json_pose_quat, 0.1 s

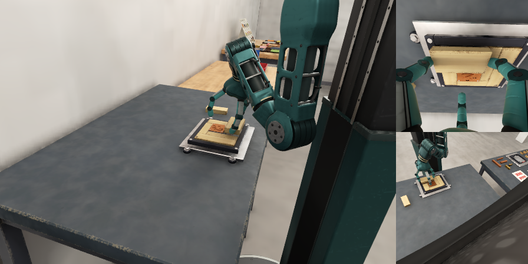R 177 -233 62, 24 -8 -97, 72 69 12, 108, tips 0 -69 152, 54 31 152, -48 28 153. Camera 283 598 411, -1 -90 -44, -100 -1 5
{"arm": {"position": [0.177, -0.233, 0.062], "rotation": [0.128, 0.394, 0.910, 0.009], "gripper": 0.108, "thumb": [0.000, -0.069, 0.152], "index": [0.054, 0.031, 0.152], "middle": [-0.048, 0.028, 0.153]}}

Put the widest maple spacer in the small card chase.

{"arm": {"position": [0.177, -0.232, 0.057], "gripper": 0.093, "thumb": [0.000, -0.065, 0.152], "index": [0.050, 0.029, 0.152]}}
